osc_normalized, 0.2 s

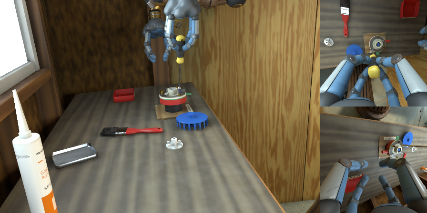R 633 -529 1142, 5 42 -91, 77 56 30, 53, tips 0 -36 178, 37 0 179, 0 36 179, -36 0 179. L 596 -242 1227, 7 -20 -98, 57 -80 21, 25, tips 0 23 177, 23 1 177, 0 -22 177, -23 0 177. Base. Camera 863 868 1383, -14 -94 -32, -98 18 -9

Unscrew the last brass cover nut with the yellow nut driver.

[0.001, -0.003, -0.002, 0.000, 0.000, 0.000, 0.45, 0.000, 0.000, 0.000, 0.000, 0.000, 0.000, 0.000, 0.000, 0.000, 0.000, 0.000, 0.000, 0.032, -0.081, 0.009, 0.078, 0.132, 0.478, 0.89, 0.000, 0.000, 0.000, -0.001, 0.007, -0.007, -0.007, -0.008, 0.010, 0.000, 0.000, 0.000, 0.000, 0.000, 0.000]
